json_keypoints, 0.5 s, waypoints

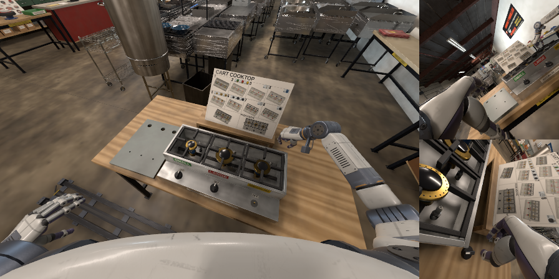R 564 -400 921, 10 -23 -97, 67 73 -10, 15, tips 15 26 125, 16 68 126, 6 43 74, -10 40 66, -22 39 59. L 208 439 1011, 56 -32 -76, -66 38 -65, 96, tips 15 12 123, 21 -106 124, 4 -106 125, -13 -107 121, -28 -104 102. Base. Head 0 52. Camera 125 0 1523, 62 0 -79, 0 -100 0
{"right": {"points": [551.8, -373.0, 1037.2, 552.3, -413.1, 922.8, 575.7, -387.7, 919.3], "thumb": [15.0, 25.6, 124.8], "index": [15.6, 67.5, 125.8], "middle": [5.9, 43.1, 74.0], "ring": [-10.1, 39.8, 66.4], "little": [-21.8, 38.7, 59.3]}, "left": {"points": [140.8, 477.9, 1102.5, 169.6, 461.3, 973.4, 246.6, 417.6, 1048.4], "thumb": [15.0, 12.1, 122.9], "index": [21.1, -105.9, 124.1], "middle": [4.3, -105.9, 125.1], "ring": [-12.7, -106.9, 121.3], "little": [-28.1, -104.3, 102.3]}, "base": [0.0, 0.0, 0.000], "head": [0.001, 0.906]}

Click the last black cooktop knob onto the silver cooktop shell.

{"right": {"points": [533.7, -420.9, 972.9, 559.5, -445.8, 857.0, 568.6, -412.4, 857.0], "thumb": [15.2, 25.7, 124.8], "index": [15.4, 67.8, 125.9], "middle": [5.8, 43.2, 74.0], "ring": [-10.2, 39.8, 66.5], "little": [-21.5, 38.6, 59.1]}, "left": {"points": [140.9, 478.0, 1102.7, 169.7, 461.4, 973.7, 246.7, 417.7, 1048.6], "thumb": [15.0, 12.2, 122.9], "index": [21.1, -106.1, 124.4], "middle": [4.3, -106.1, 125.1], "ring": [-12.9, -106.7, 122.1], "little": [-28.6, -104.7, 101.6]}, "base": [0.0, 0.1, 0.000]}
